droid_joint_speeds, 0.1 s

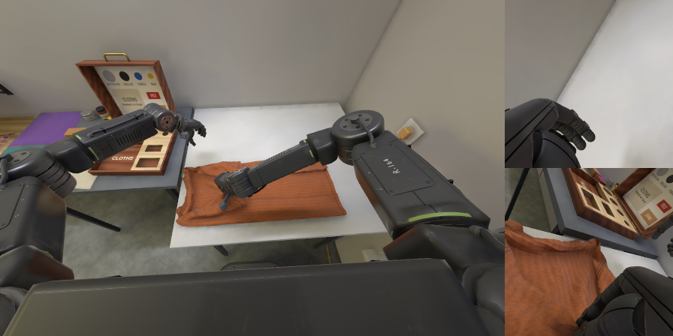R joints 79 12 -119 105 -152 49 -100, 412 87 853, 0 0 -100, 72 70 0, 0, tips 11 33 106, 15 44 106, 3 43 107, -10 38 102, -23 40 92. L joints 72 44 -87 79 75 -41 5, 624 195 921, 0 0 -100, -84 54 0, 45, tips 13 -11 105, 18 -68 105, 3 -68 105, -10 -68 102, -23 -69 92. Torso joints 778. Base. Head -3 56. Camera 125 -2 1436, 55 -3 -83, -5 -100 0

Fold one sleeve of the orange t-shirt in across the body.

[-0.07, -0.06, 0.15, -0.29, 0.27, -0.19, -0.40, 1.00, 0.000, 0.000, 0.000, 0.000, 0.000, 0.000, 0.000, 0.000, 0.000, 0.000, 0.000, 0.000, 0.000, 0.000, 0.000, 0.00, 0.00, 0.00, -0.01, 0.00, 0.00, -0.01, 0.44, 0.000, 0.000, 0.000, 0.000, 0.000, 0.000, 0.000, 0.000, 0.000, 0.000, 0.000, 0.000, 0.000, 0.000, 0.000, 0.000, 0.000, 0.000, 0.00, 0.00, 0.00]
